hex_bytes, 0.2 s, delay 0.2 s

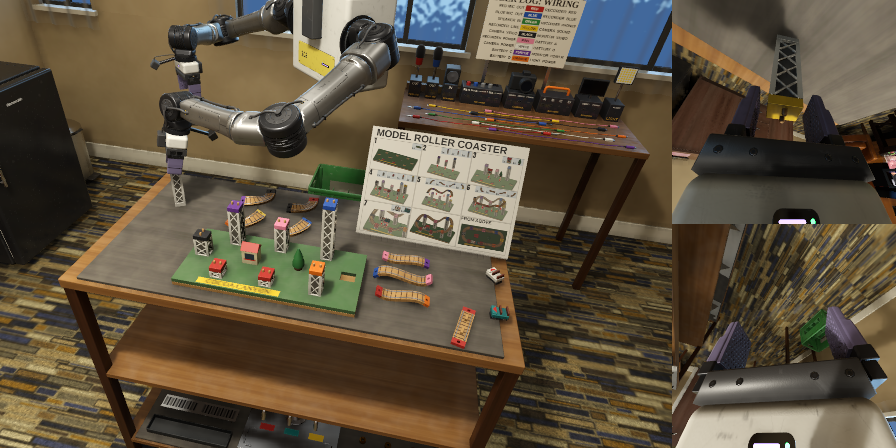R -473 574 1552, 0 100 0, -56 0 83, 94. L -420 641 1142, -19 98 -7, 33 0 -94, 54. Base. Camera 782, 4 58 81, 100 -6 0

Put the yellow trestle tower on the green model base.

8008008008008008000008008008008008008008BA800800800
